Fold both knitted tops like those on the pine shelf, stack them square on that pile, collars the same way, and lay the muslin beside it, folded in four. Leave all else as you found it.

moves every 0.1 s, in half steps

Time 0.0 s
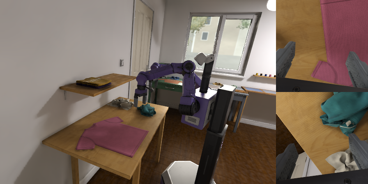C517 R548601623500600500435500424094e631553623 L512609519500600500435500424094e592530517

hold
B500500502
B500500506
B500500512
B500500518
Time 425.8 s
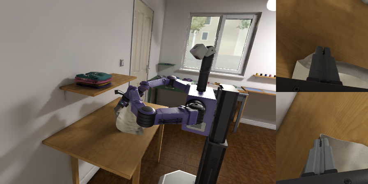C517 R495622589452574548587534534002e589576611 L464622514443579523518484597002e515585420

R459534516507498519500 L461536515507500519500
R457536517507498519500 L457536517507500519500
R453534519507500519500 L456534520509500518500
R453534519509500518500 L453532519509502518500e498530514
R452530520508500516500 L452528520506502517500e498530519
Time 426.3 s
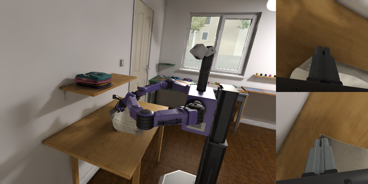C517 R485630593442563552582545537002e586583609 L454630518432568528520481596002e515590423

R452526520507500514500 L449526519505500515500
R451522522504500512500 L448522521506500513500
R449520523503500510500 L446518522505500511500
R446516522503498510500 L446516522504500509500
R444514521504498509500 L445514523504500509500e496514538
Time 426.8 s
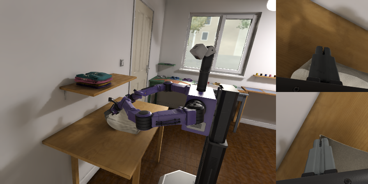C517 R473635598437556554578550538002e582589605 L442635523427561530523479595002e514594429

R448510521504500509500 L447512520504500507500e496512538
R465506515 L464506513503500505500e499512525
R484500508 L483500506e499502512
Le501504502
hold
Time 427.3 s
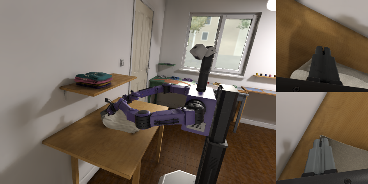C517 R466637601435552555576552540002e578592601 L435637526424557531523478595002e514596434

hold
hold
hold
R500500500
hold
R507496496499498498500 L507496496
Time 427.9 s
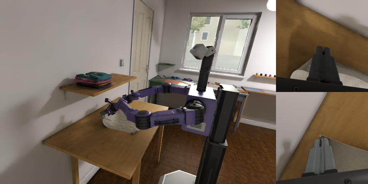C517 R466637601435552555576552540002e578592601 L435637526424558531523479595002e514596434

R532482488496498493500 L534482487497500495500
R561468479494498487500 L563468478494500487500
R578458472494500483500 L581458473492498484500
R581458473493500481500 L582458472493498481500e504476462
R572462478491500478500 L575462476492498479500
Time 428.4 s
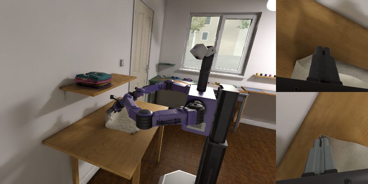C517 R480629596440561552580546538002e584585608 L450629521430566528521480596002e514591427

R564464481490498476500 L568464479490498476500
R559464484489498474500 L564464481490498476500
R558464487489498474500 L565466483490498476500
R561472487491498473500 L568472484490496476500e499476494
R566480485492498475500 L572482482490496476500e499482494
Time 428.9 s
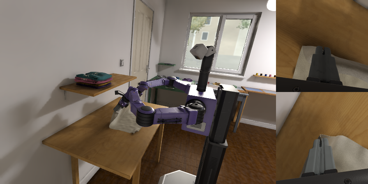C517 R494622592452575546587533537002e590577612 L465622517442579522516484597002e515585423

R577494484492498475500e515484508 L584494480491496478500e503484487
R589504482490496476500 L596504477492496479500e505484479
R597514480490496476500 L607514473493496481500e506484481
R599520479491496478500 L607520473493496481500e506486481
R593534480494496479500 L602534476493496481500e504492487
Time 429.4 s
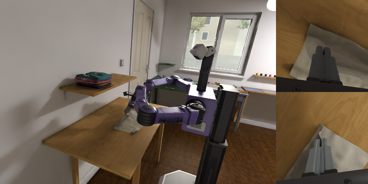C517 R512623588464584540590521538002e599575617 L485623512453586517511487598002e516582419

R586548484494496479500 L591548477493496481500e503504492
R573560486494498479500 L581558479493496481500e501514493
R563568487495498480500 L571566480494496483500
R551568486495498485500 L554568482496498487500
R540566487497500490500 L541566484497498490500
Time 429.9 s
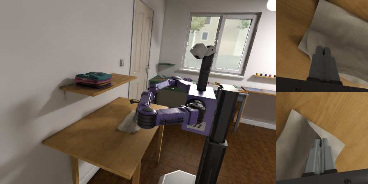C517 R529638584476591535591509539002e605578620 L503638507465593512507490599002e516584417

R530562487499500494500 L530564487
R522558491499500494500 L522558491497500495500
R513538496 L513540496
hold
R502504499
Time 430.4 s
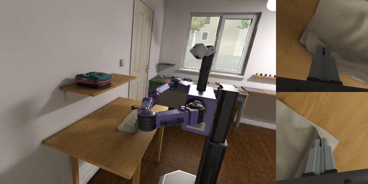C517 R533647583479592534592507539002e605582621 L507647506468594510507491599002e517588417

hold
R500500500
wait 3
R499498503
hold
hold
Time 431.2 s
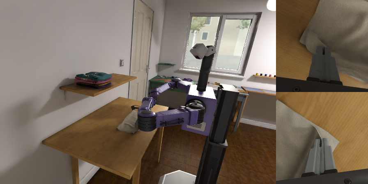C517 R533647583479592534592506539002e605582621 L507647506467594510507491599002e517588417

hold
R489490505502500504500 L487488504502500504500e500504500
R476478510504500507500 L473476509502500508500e498498501
R461466515503500510500 L461466515503500510500e497496508
R453458519504500512500 L453460519504500512500
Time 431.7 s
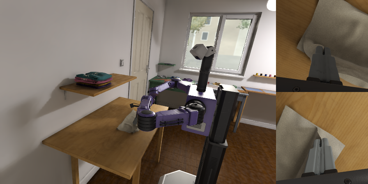C517 R529644584476591535591509539002e605581620 L503644507464593512507490599002e516588417

R445452523505500515500 L444454521504500513500
R436446525507500519500 L436448523505500520500
R428442527506502521500 L427442528506500521500e495486516
R423442530506502521500 L423440530506500521500e493490517
R421446530508500521500 L419446530507500519500e494494519
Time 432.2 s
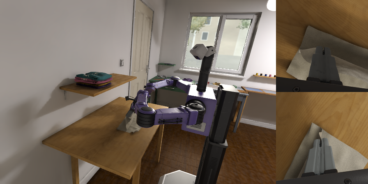C517 R513631591463584539590521539002e602578619 L487631514451586516509487599002e515585421

R421452530507500519500 L419450530506502517500e495492521
R430460526506500517500 L428462525506502517500e495500516
R445474521505500515500 L445472519505500515500
R476496510503500505500 L476496510501500506500
R507520501498500496500 L507518501498498496500
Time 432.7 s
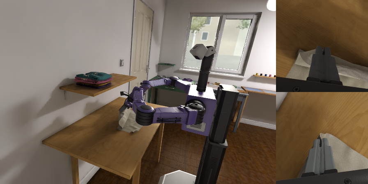C517 R501625596455579542587528540002e597577616 L474625518444580519511485598002e514584425

R532542493496498487500 L533544490496498488500
R546558488494498483500 L548558485495498485500
R554566482496500482500 L556566479494500483500e504518485
R558570478496500482500 L560568477493500481500e504524482
R564568475495500480500 L563570473495500480500e505524484
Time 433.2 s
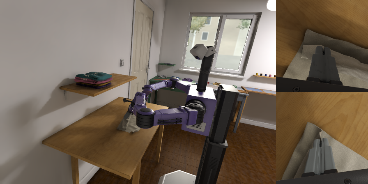C517 R512638592465585539590518540002e599580618 L486638514454587515508487599002e515587423

R565566474493500481500 L563566473495500480500e505518484
R562560476494500483500 L561562474494500483500e505520484
R556554479495500485500 L556554479495500485500
R548548480497500486500 L550548479496500487500
R543540483496502487500 L542540481496500488500
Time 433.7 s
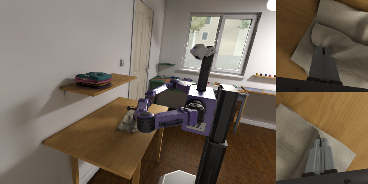C517 R524651587476591535591509539002e602584619 L499651509465593512507490599002e516592419

R538534486 L537532484496500491500
R530526489 L530526487
R524520490 L524518490
R519514493 L519514493500500500500
hold
